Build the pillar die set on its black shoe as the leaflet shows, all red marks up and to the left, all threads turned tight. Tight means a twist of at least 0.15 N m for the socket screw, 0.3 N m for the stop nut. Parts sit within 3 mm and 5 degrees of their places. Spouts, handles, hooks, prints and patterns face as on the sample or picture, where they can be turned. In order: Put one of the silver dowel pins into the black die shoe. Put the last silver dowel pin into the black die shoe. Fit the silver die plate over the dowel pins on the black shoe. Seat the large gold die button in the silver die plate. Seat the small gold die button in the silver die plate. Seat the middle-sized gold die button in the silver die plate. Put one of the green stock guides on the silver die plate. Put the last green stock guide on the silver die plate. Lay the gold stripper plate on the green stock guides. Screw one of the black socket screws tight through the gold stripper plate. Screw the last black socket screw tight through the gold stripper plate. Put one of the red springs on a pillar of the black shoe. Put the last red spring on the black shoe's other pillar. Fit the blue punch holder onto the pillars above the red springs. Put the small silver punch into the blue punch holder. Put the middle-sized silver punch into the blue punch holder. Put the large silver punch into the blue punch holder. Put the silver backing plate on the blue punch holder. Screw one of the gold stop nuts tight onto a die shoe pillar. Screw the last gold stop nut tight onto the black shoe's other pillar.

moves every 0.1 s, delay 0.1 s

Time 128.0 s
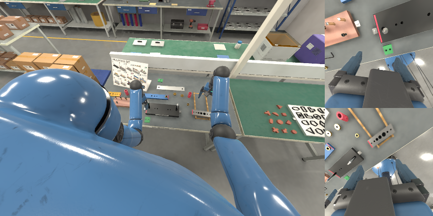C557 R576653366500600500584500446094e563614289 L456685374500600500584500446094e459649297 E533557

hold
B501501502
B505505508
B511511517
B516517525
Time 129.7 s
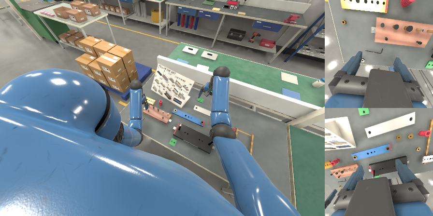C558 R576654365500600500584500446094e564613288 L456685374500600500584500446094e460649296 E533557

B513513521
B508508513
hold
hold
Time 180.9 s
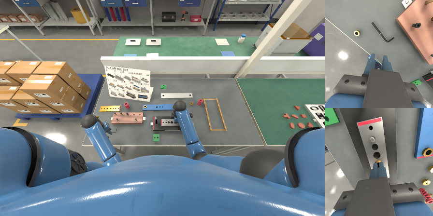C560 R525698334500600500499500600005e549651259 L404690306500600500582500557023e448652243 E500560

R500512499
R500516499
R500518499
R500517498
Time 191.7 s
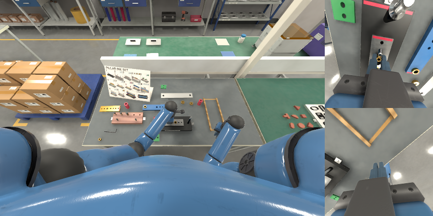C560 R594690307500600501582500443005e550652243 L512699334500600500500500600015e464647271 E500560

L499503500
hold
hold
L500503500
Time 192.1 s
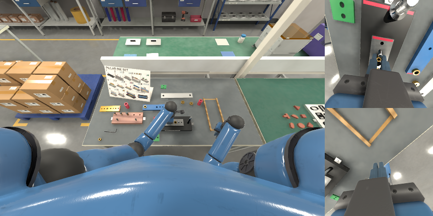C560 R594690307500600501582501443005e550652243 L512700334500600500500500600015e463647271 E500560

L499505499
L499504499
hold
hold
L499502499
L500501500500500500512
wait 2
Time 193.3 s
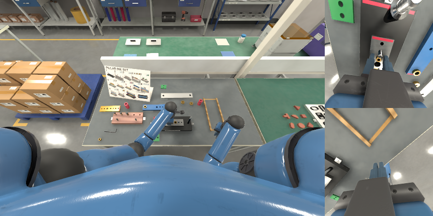C560 R594690307500600501582500443005e550652243 L512701334500600500500500600027e463647271 E500560

hold
L500497500
L500494500
L500492500
L500493500500500500480
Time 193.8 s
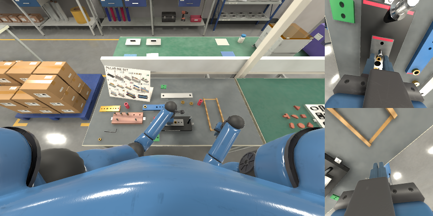C560 R594690307500600501582500443005e550652243 L512699334500600500500500600027e463647271 E500560

L501496500
L502499500
L502502500
L501505500
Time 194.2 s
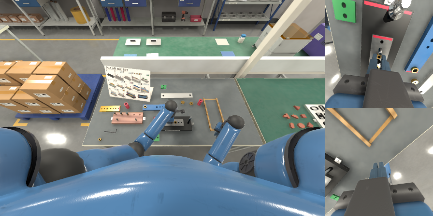C560 R594690307500600501582500443005e550652243 L512698334500600500500500600003e464647271 E500560

L500507499
L499509499
L499513498
L498515498
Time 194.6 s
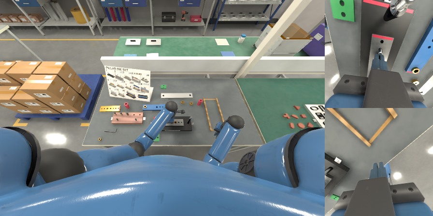C560 R594690307500600501582501443005e550652243 L513699335500600500500500600003e464647271 E500560

L498515498
L498518497
hold
L498517498
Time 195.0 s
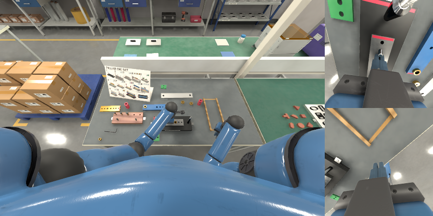C560 R595690307500600501582501443005e550652244 L513701336500600501500499600003e464647273 E500560

L498511498
L499504499
L499503499
hold
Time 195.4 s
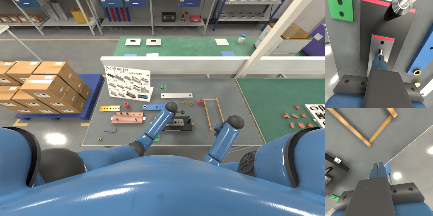C560 R594690307500600501582501443005e550652243 L512701335500600500500500600003e464647271 E500560

hold
hold
L499495499
L499486499500500500531
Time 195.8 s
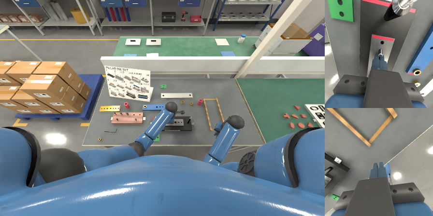C560 R594690307500600501582501443005e550652243 L512701334500600500500500600003e464647271 E500560

L500475501
L499467501501501499500
L495463503502501498500
L490463507503502498500
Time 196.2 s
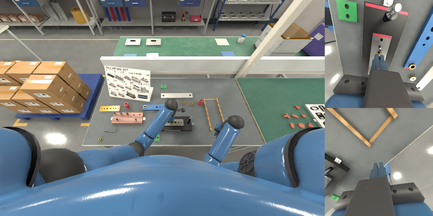C560 R594690307500600501582500443005e550652243 L512691334501600501500499600007e464647271 E500560

L482470513503502498500
L474479518503502499500
L468490521504502499500
L465498522504502499500
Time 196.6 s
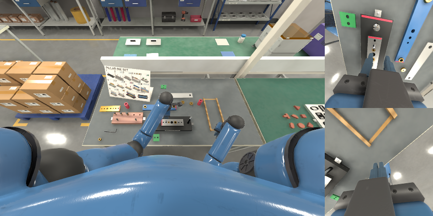C560 R594690307500600501582501443005e550652243 L503677341504600507503493600034e460647273 E500560

L463502518503502500500
L462504512503502501500
L458506505503501501500
L454505499503501501500
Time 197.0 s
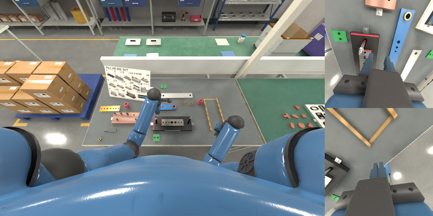C560 R594690307500600501582501443005e550652243 L486678348505599511506488599034e454648271 E500560

L450505493502502502500
L447505489501503503500
L446504485501503503500
L446504481500502503500
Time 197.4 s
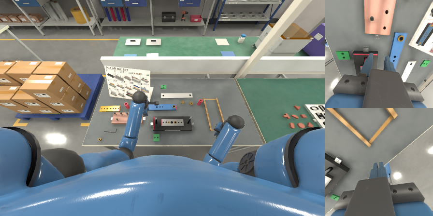C560 R594690307500600501582501443005e550652243 L466680345503599514509486599034e449650264 E500560

L446504478500502503500
L445504476500502503500
L446503475500503504500
L447503474499503504500
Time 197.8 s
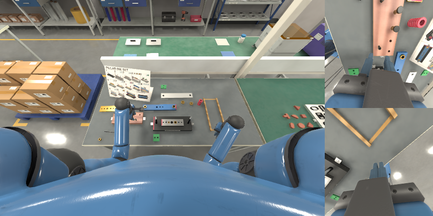C560 R594690307500600501582501443005e550652243 L442682336500599514513486598034e445652253 E500560

L447504473499502504500
L447505472498502503500
L447506472497502503500
L447507472496502503500
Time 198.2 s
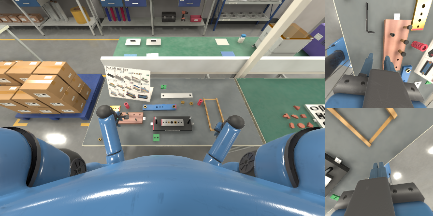C560 R594690307500600501582501443005e550652243 L419683324497599513518488598034e446652245 E500560

L448509472495503501500
L450511473495503500500
L456514476495502500500
L462516480495502499500
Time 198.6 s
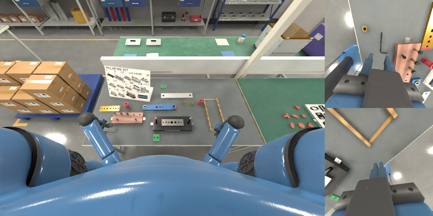C560 R594690307500600501582501443005e550652243 L394688310496600506523495597034e445652248 E500560

L470519484496502498500
L477520488497501498500
L486519492497501499500
L493515497
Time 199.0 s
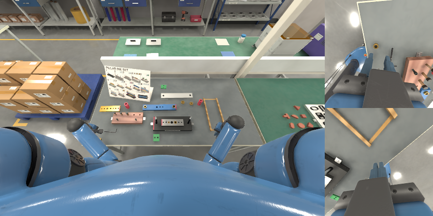C560 R594690307500600501582501443005e550652243 L382695304499600502525499597034e442652250 E500560

L498508499499500500500
hold
hold
hold
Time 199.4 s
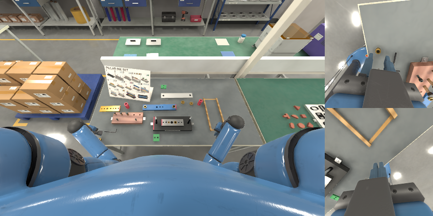C560 R594690307500600501582500443005e550652243 L380700303500600500525500597034e441652251 E500560

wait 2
L498505500
L497510499
L497515498
L498518499
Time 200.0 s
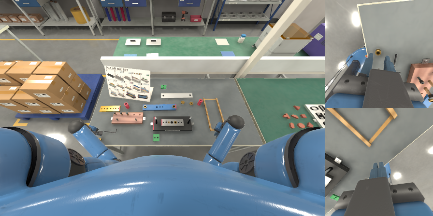C560 R594690307500600501582500443005e550652243 L380703302500600500525500597034e440652251 E500560

L499517499
L500513499
L500507500
hold
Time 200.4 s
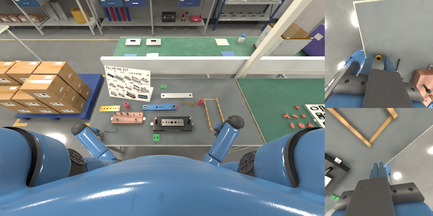C560 R594690307500600501582500443005e550652243 L379709302500600500525500597034e441652251 E500560

hold
L500500500501500500466
hold
hold
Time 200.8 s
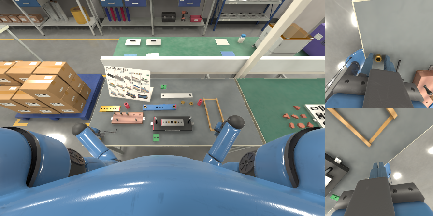C560 R594690307500600501582500443005e550652243 L379710302500600500525500597034e441652251 E500560

L500499500
hold
hold
hold
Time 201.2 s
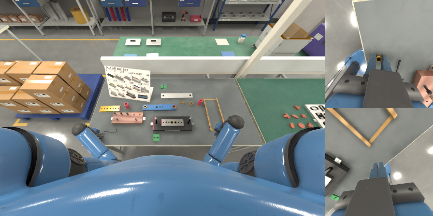C560 R594690307500600501582500443005e550652243 L379710302500600500525500597018e441652251 E500560

hold
L500492500
L500484500
L503475502501500501500
L507470504502499502500
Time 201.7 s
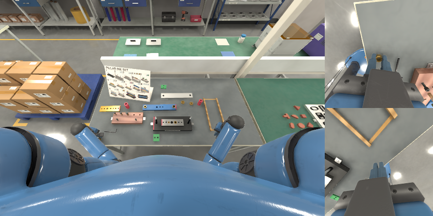C560 R594690307500600501582500443005e550652243 L379706302500600501525500597018e441652251 E500560

L514471507502498502500
L520474511502498502500
L525478514503499502500
L530481516503499502500
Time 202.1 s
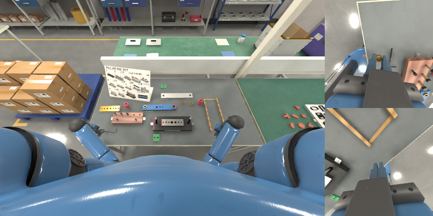C560 R594690307500600501582500443005e550652243 L385694305496600504523497597018e443652249 E500560

L536484519504498501500
L541487521504498500500
L547490524504498499500
L551492526504497498500
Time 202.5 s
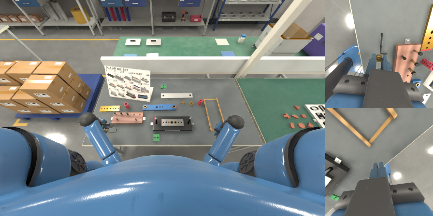C560 R594690307500600501582500443005e550652243 L401686314493599509521493598018e447652245 E500560

L553494527503497497500
L554496528503498496500
L555498528502498496500
L555500527501498496500
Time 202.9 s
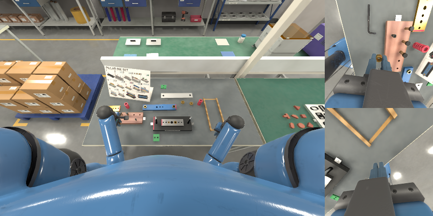C560 R594690307500600501582500443005e550652243 L424683326496599513517488598018e446652245 E500560

L555500526500497496500
L556500525500497496500
L556500524500498497500
L557500523500498497500
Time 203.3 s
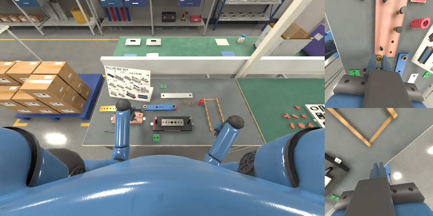C560 R594690307500600501582500443005e550652243 L451683338500599513512487598018e446651256 E500560

L557500520500498497500
L556500517500497497500
L555500513499497497500
L554500508498498498500
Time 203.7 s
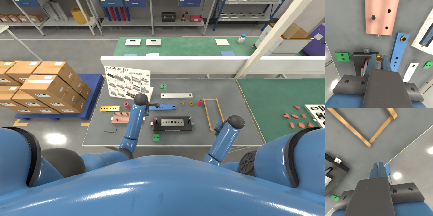C560 R594690307500600501582500443005e550652243 L473683346503599513508487599018e450650265 E500560

L549500502497498499500
L544500496497498499500
L541500489497498499500
L538501482497498500500
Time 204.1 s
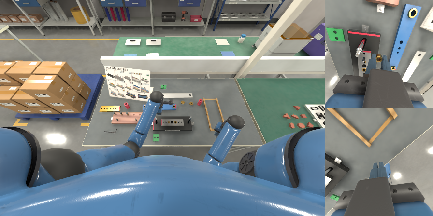C560 R594690307500600501582500443005e550652243 L495683347504599509504490599018e458647272 E500560

L536505479496498501500
L534511479496499501500
L528518482496499501500
L520522486497498502500
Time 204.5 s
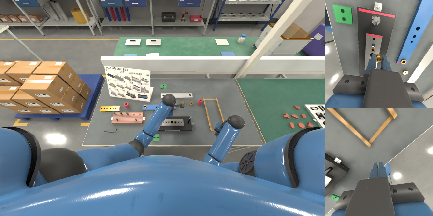C560 R594690307500600501582500443005e550652243 L512686338502600504502496600018e464646273 E500560

L511521492498499501500
L504517497498499501500
L501510499
hold
